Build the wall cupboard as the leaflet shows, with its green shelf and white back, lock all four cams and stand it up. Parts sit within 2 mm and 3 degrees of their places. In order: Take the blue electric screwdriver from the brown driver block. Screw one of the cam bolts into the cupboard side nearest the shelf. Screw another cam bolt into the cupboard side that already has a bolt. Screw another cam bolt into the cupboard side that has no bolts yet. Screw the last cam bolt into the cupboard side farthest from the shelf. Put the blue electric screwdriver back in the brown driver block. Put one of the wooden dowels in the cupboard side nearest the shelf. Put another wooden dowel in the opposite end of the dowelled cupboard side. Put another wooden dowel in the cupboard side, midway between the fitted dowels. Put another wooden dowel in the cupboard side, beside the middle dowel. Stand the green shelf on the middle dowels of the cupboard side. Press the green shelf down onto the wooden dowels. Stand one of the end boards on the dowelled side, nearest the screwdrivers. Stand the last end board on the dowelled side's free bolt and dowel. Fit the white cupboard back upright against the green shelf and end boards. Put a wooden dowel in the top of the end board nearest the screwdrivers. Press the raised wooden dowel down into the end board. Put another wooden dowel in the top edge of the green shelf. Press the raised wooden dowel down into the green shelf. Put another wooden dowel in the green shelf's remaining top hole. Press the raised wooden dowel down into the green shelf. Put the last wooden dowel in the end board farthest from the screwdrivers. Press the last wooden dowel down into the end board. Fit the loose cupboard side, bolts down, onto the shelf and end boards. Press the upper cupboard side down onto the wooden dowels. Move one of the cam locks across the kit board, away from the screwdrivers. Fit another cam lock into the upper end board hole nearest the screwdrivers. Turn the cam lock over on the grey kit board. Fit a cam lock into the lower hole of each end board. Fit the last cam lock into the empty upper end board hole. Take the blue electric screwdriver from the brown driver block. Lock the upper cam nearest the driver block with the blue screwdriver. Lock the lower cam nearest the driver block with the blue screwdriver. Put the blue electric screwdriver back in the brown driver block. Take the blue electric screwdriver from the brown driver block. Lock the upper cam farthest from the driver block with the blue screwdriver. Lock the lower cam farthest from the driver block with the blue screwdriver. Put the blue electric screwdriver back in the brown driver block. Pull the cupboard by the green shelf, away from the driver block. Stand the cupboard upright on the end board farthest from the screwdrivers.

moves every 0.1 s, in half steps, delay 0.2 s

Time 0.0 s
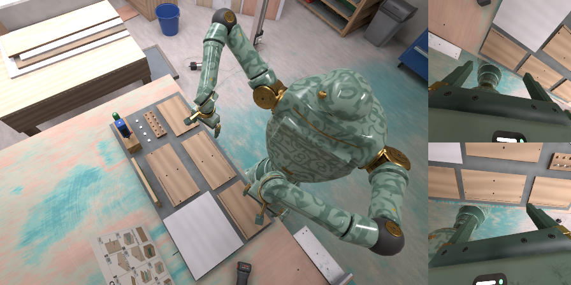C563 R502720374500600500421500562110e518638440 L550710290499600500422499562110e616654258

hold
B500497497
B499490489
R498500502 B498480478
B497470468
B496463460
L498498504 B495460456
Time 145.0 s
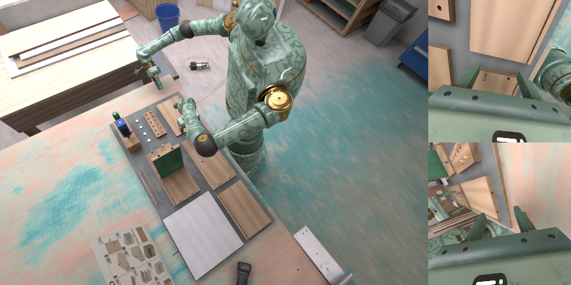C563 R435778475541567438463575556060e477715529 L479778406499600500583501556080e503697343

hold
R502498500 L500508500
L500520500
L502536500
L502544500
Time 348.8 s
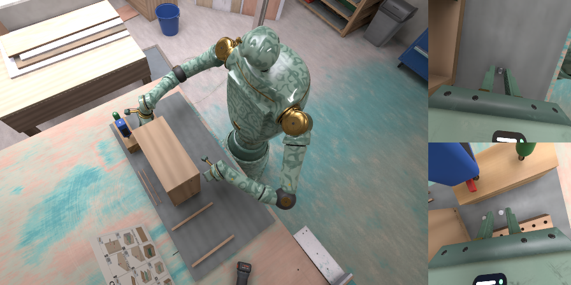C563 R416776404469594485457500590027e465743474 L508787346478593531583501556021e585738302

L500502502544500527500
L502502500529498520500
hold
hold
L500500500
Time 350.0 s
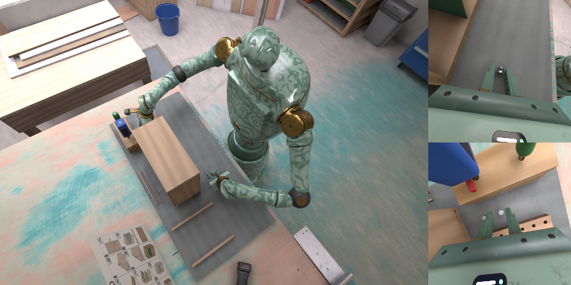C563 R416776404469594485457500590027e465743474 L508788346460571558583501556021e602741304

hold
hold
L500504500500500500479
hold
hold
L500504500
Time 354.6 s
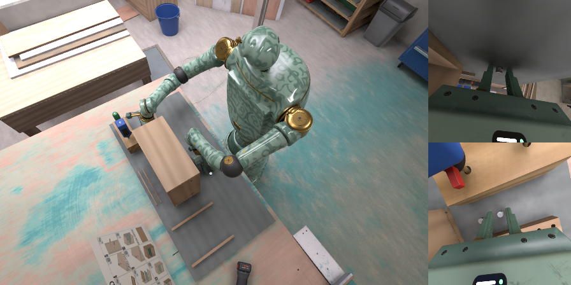C563 R416785404470594485457501590027e467745474 L508788347538571441583502555027e529717330

R500510500 L502484500502500500500
L502474500506500504500
L502468500513500509500e508464471
L502468500529500518500
R502498502500500500473 L502472502544500527500
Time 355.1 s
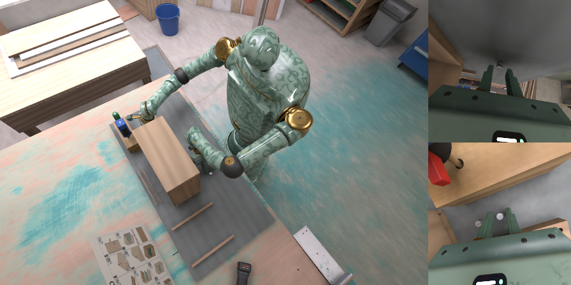C563 R416788404470594485457501590027e468746474 L508784347537573443583501555027e529715328

L502478500550496535500
L500482498548492537500
L500490500544484539500
L498494502542478539500e609554449
L498496502543474541500
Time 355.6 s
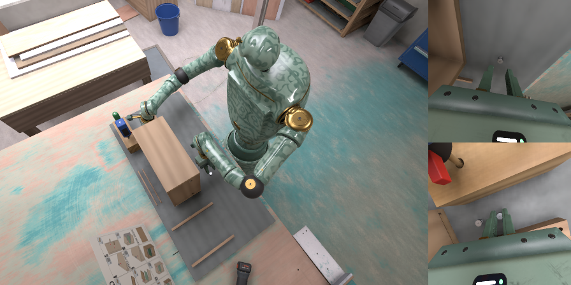C563 R416788404470594485456501590013e468746474 L508778347514596477581503559027e547715309

L496496500543474541500
L496494500540474540500
L496492500538476538500
L498494500532482532500
L500496500521488523500
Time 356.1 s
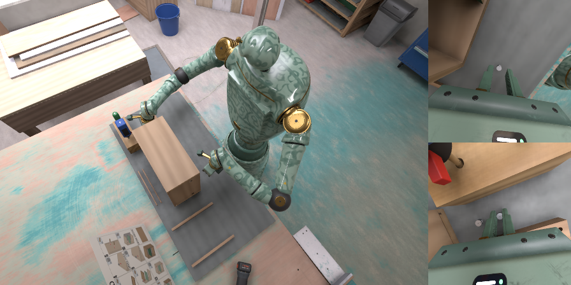C563 R416788404470594485456501590013e468746474 L507776347479597513564504577027e575727299

L500498502513494511500
hold
hold
hold
hold
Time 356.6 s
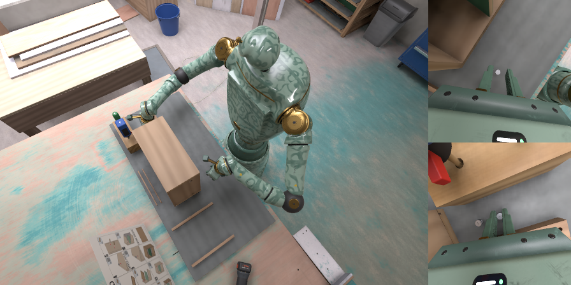C563 R416788404470594485457501590013e468746474 L507775346465590524558501582027e589730297

hold
hold
L500500502
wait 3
R500486500
R500472500
R500462500
R504458502502496500500
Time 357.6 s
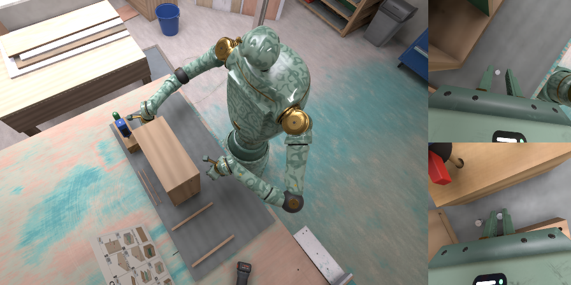C563 R416787404470594485457501590013e468746474 L507775347465590524558501582027e589730298

R514454505506480498500
R527456510510462495500
R539476516516444495500
R549496519518432493500e499496520
R553508521517426491500
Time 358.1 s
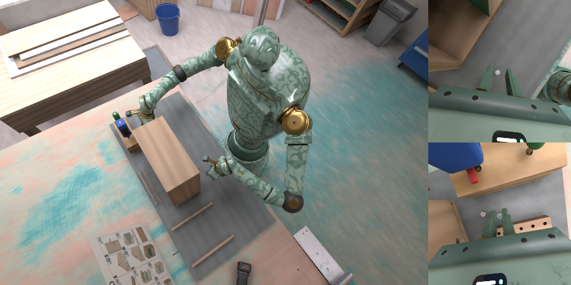C563 R418777405473595484445498583013e465742476 L507775347465590524558501582027e589730298

R553510523517424489500
R553510523513422489500
R555508521509422489500
R555508521507422490500e507502520
R555510523507424490500e507504516
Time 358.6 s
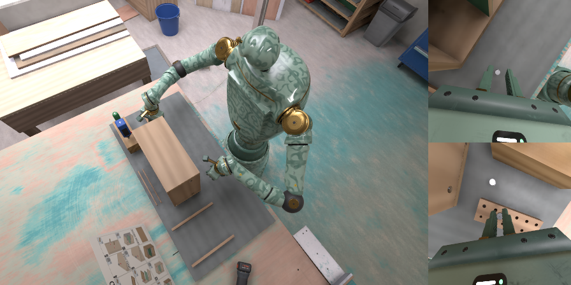C563 R431777410489598485405495532013e465741482 L507775347465590524558501582027e589730298

R555510523503422490500e509506517
R555508521499422488500e509506519
R553506521495424486500e509506517
R553508523495424486500e511506515
R553508521491424489500e513510517
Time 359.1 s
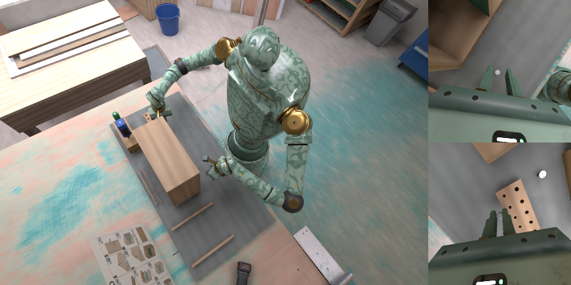C563 R446779415507599488407502463013e468742487 L507775347465590524558501582027e589730298

R553506521487426487500e515512517
R553506521485426487500e517514515
R549508521485430487500e517512513
R539518518487446489500e518516507
R525526511492466493500e520520501
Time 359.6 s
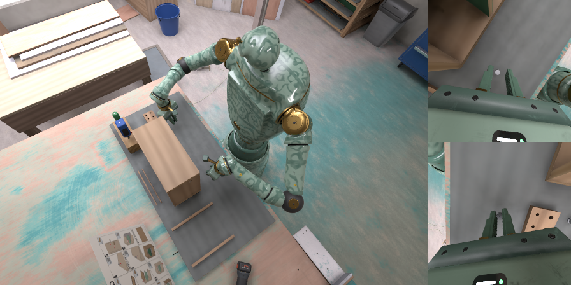C563 R460781421526596490453503412013e471745492 L507775347465590524558501582027e589730298

R512528505498484498500
R504524502500496500500
R500516500
R500508500
R500502500
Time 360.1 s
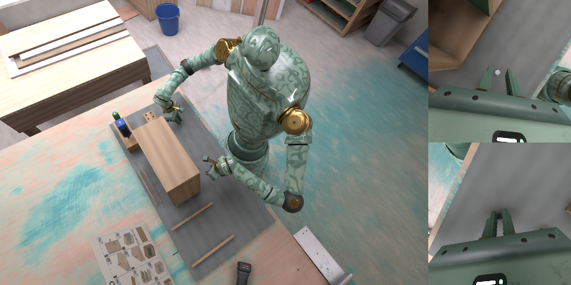C563 R465787423534594493480499402013e476749492 L507775347465590524558501582027e589730298

hold
hold
R500500500500500500514
hold
R500498500
hold
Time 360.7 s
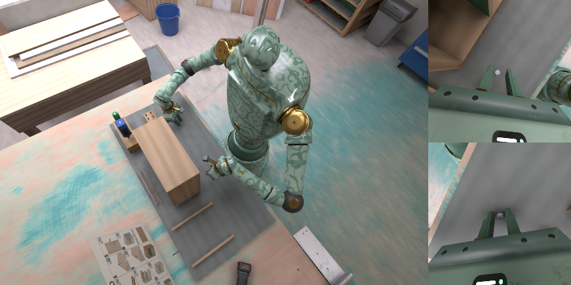C563 R465788423533594492479499402027e476750492 L507775347465590524558501582027e589730298

R500488502
R502478502
R502468500
R500464500500502500500
R500456500500516500500
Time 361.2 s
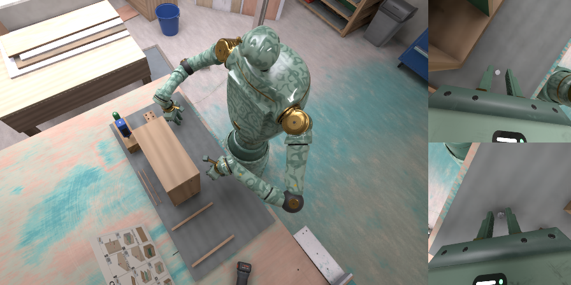C563 R465785423533594492479499402027e475748493 L507775347465590524558501582027e589730298

R500454498498534502500e491482519
R500468498498552502500e508494528
R502488498498566500500e520504533
R500498496496572498500e528508536
R500500496494572496500
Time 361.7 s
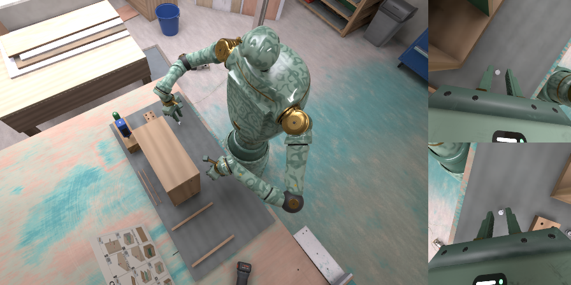C563 R465776423529594483453498412027e473743497 L507775347465590524558501582027e589730298

R498498498492572494500e536512536
R498498498491568491500
R500498498493552490500
R500498498496534494500
R500498500498518498500
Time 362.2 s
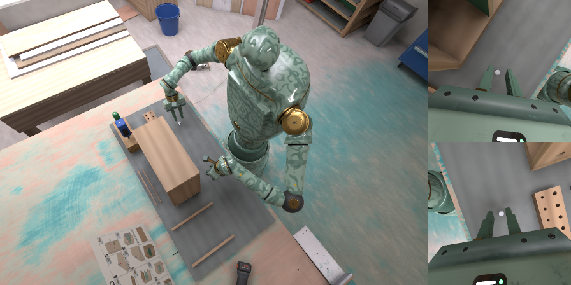C563 R465776422516591463409499458027e481746506 L507775347465590524558501582027e589730298

R500500500498506500500
hold
hold
hold
hold
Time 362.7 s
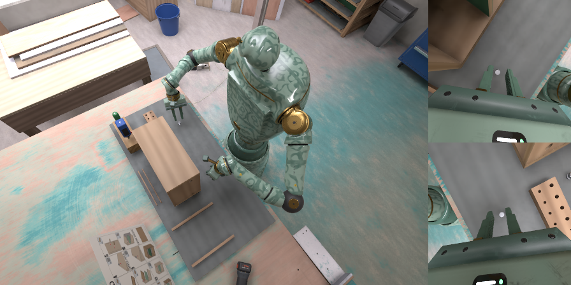C563 R465776422513590459405500468027e483746509 L507775347465590524558501582027e589730298

hold
R500508500 L502510500500498500500
R500520502e514516495 L502522500500496500500
R502536502e524524495 L502538502500492500500
R500546502500498500500e528526494 L500546502498490500500
R500540502 L500540500
R500526502 L500528500500498500500
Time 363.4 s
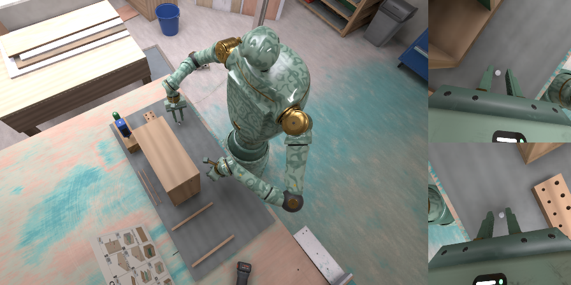C563 R465781422513590459405500468027e486749508 L507781347464591522554501584027e590732299

R500516500 L500516500
R500510500 L502510500
hold
hold
hold
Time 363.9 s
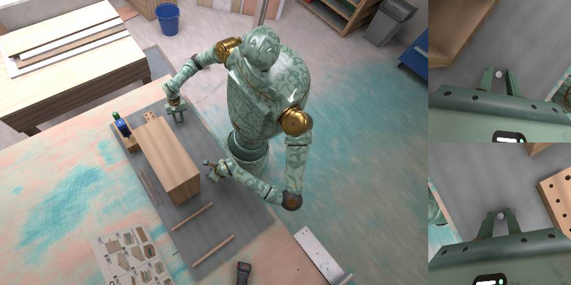C563 R464787422514590460405500467027e490752507 L507787346464591521553501585027e590736300

R500500500500500500473 L500500500500500500473
hold
hold
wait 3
R502486502 L500486502
R502472502 L500472502
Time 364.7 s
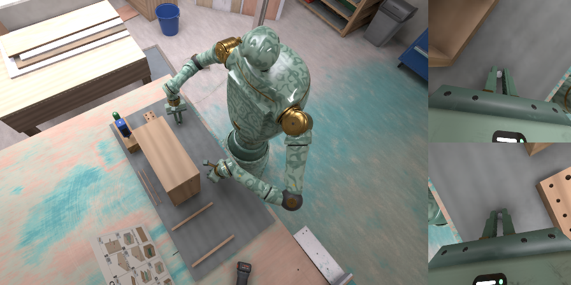C563 R464787422514590460405500467012e490752507 L507787346464591521553501585012e590736300

R500462500 L500462500
R500458498500502498500 L500460500
R494456492499516488500e474480496 L500472500
R489460487501534476500e473484492 L502486498502498500500
R483478479500548466500e481492485 L504484492514482495500
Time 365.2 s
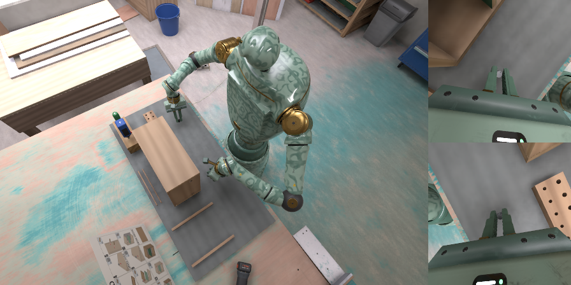C563 R464781422513591460405500468012e486749508 L507781347463591521553501585012e589733299

R480496473500558460500e489502483 L505474484525464490500
R480504471499560456500e493508482 L507476476537448486500
R478506473501560454500e493506482 L508490471543438483500
R478502471503560452500e491504481 L504498468547434481500
R478500471505558452500e489502479 L502504464549436479500
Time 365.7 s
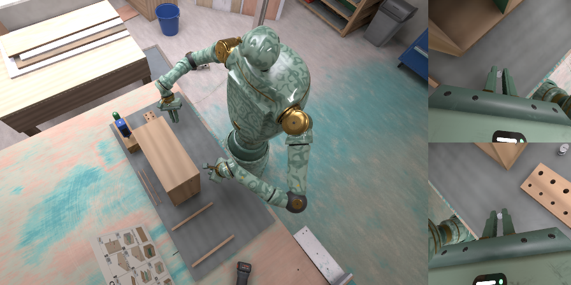C563 R460776417522585452405530510012e481747505 L508775344463589528532484594012e593729297

R480500473507556449500e487500481 L500506462549438477500
R478498473509554447500e487500481 L498506460549440475500
R480498473509552447500 L496506462548442473500
R478498473511550447500 L494506462550444471500
R478498473513550445500 L492508462550446471500
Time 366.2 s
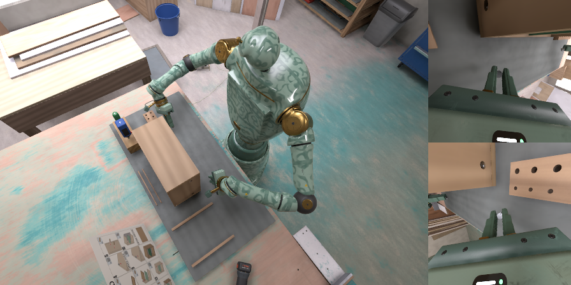C563 R454776409532575442445564553012e478748499 L508776334460581543471444578012e601727296

R478500473513550445500 L490508463550448469500
R480502473513546443500 L488506463550452467500
R480504475515542443500 L486506465550454465500
R480506475516542441500 L482508467550456465500
R480508473518542441500e490502467 L478508469552458463500
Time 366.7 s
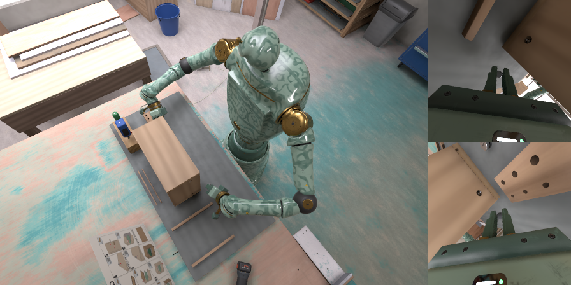C563 R449776402540563434510569572012e473747493 L505778324457569558427435522012e600727296

R480508473518538441500 L472506472550460463500
R478510475520536441500 L468506472550462461500
R478512475520534439500 L460508474550466461500
R480514475519532443500 L454506477546470465500e435532524
R485512481515524455500 L459506482536476474500e444534527
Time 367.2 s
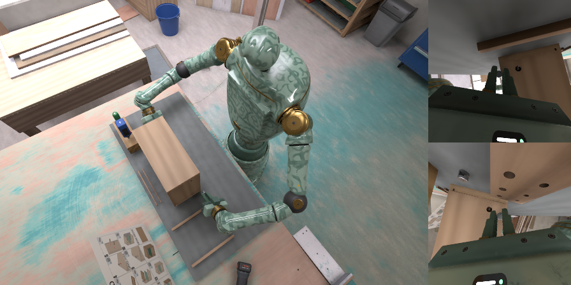C563 R443779395547551428565535567012e470746484 L499780316453553570412467467012e591731298

R491510487512516469500 L469504490525482482500e457526523
R496504494505508486500 L484500495513490491500e475514512
R500500498502502496500
L500500500
hold
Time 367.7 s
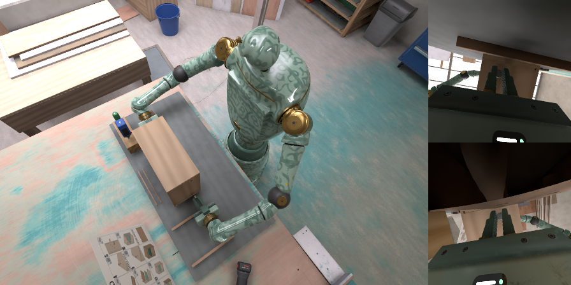C563 R440782390550542424583500555012e468745476 L490781312450542576416499445012e578737303

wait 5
L500498500
hold
hold
hold
R504498498 L498498504500500498500
R508498494 L497496510
